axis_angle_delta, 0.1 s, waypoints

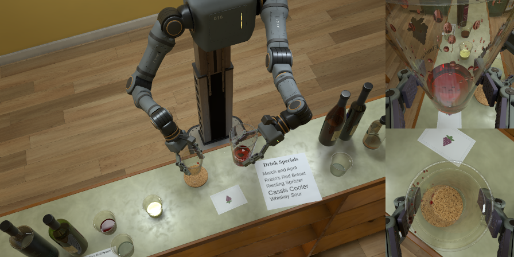R 569 -301 1202, 49 31 -81, 60 -80 6, 76. L 682 -162 1392, 14 -92 -35, -99 -15 0, 70. Camera 1261 -418 2504, -54 10 -83, 30 95 -8

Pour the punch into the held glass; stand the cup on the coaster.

right position: -0.7 0.4 -5.1; rotation: 0.83 0.50 -0.23 3.0; gripper: 7.5
left position: 0.0 0.1 0.1; rotation: 1.00 -0.01 -0.04 0.6; gripper: 5.8
